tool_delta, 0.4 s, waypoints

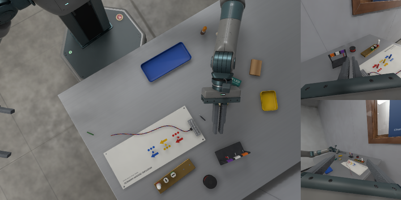R -431 782 -1, 99 7 -15, -17 30 -94, 128. L 259 967 11, 2 47 -88, -100 -3 -4, 11. Base. Camera 1892, 0 99 13, 100 0 0

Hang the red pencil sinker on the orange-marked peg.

R500500500500500500500 L467463597536496484500 B500500500
